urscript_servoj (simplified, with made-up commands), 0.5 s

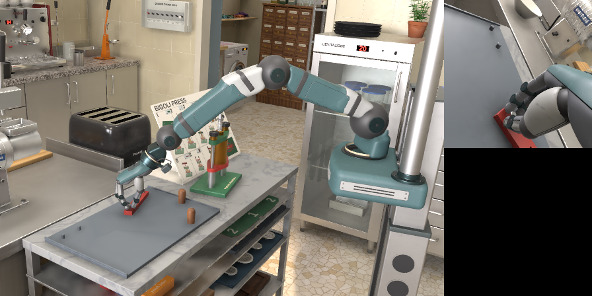R joints -25 60 70 13 0, 710 316 40, 0 0 -100, 91 42 0, 2, tips 15 37 124, 24 54 125, 6 53 125. Torso joints 708. Base. Camera 110 1444 670, 26 -91 -33, -95 -29 6
servoj([-0.4323, 1.0490, 1.2223, 0.2215, -0.0026])
rq_move(250)
set_thumb([0.015, 0.037, 0.124])
set_index([0.024, 0.054, 0.125])
set_middle([0.006, 0.053, 0.125])
set_torso([0.708])
set_base([0.000, 0.000, 0.0000])

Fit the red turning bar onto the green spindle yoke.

servoj([-0.4420, 0.9742, 1.3783, 0.1426, 0.0050])
rq_move(255)
set_thumb([0.015, 0.040, 0.123])
set_index([0.024, 0.053, 0.124])
set_middle([0.006, 0.051, 0.124])
set_base([0.000, 0.000, 0.0001])
